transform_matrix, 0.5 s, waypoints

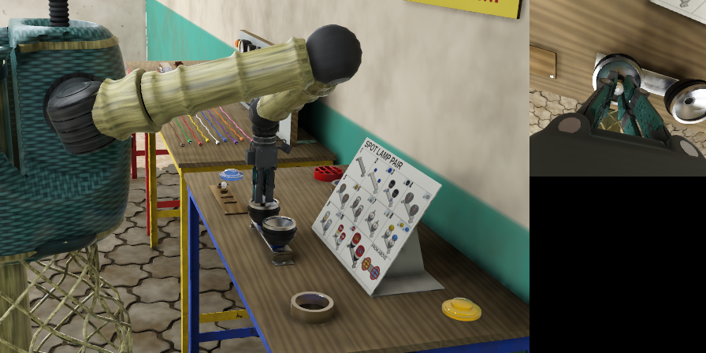R 557 -1 116, 1 2 -100, -11 -99 -2, 13. Base. Camera -111 -1659 751, 36 88 -31, 93 -37 3
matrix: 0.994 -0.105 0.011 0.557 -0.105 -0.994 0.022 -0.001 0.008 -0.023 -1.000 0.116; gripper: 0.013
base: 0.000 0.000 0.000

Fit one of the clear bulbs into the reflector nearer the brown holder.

matrix: 0.994 -0.106 0.005 0.557 -0.106 -0.994 0.010 -0.003 0.004 -0.010 -1.000 0.113; gripper: 0.023
